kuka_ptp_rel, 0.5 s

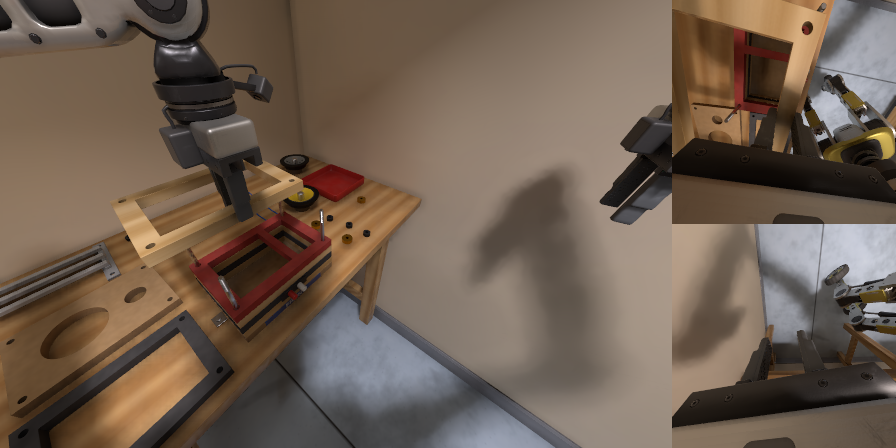R joints 131 74 -111 97 -77 107 -39, 390 -413 1114, 0 0 -100, -88 47 0, 37. L joints 121 40 -98 108 117 -94 25, 381 137 1120, 0 0 -100, -68 -73 0, 22. Torso joints 421. Base. Head 0 40. Camera 125 0 1304, 77 0 -64, 0 -100 0

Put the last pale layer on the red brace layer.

L: PTP_REL {A1 -0.85, A2 -0.64, A3 -0.59, A4 1.89, A5 -0.90, A6 1.72, A7 4.16}
L: GRIP(0.0)
